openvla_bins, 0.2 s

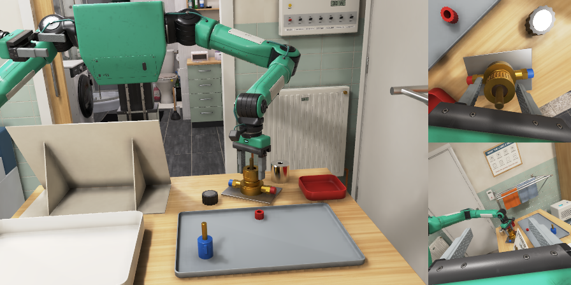R -432 -261 1057, 100 4 -3, -5 53 -85, 110. L 115 91 1203, 5 95 31, -70 -20 69, 67. Base. Camera 551, -4 -94 -32

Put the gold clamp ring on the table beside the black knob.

128 128 128 128 128 128 255 128 128 128 133 205 153 154 128 128 128
